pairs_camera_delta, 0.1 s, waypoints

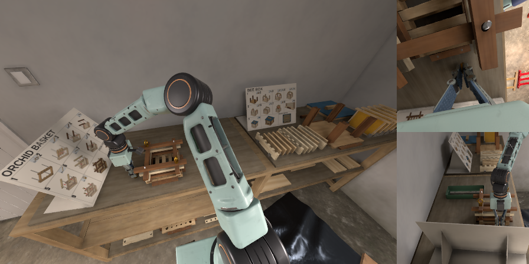R -324 205 660, 0 77 64, 24 62 -74, 5. Base. Camera 631, 0 -77 -64

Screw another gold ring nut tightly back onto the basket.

position x=+6 y=-60 z=-51 rotation rx=+0.1 ry=-11.4 rz=-9.6 grip=-5 | base forward=+0 left=+0 turn_left=+0.0
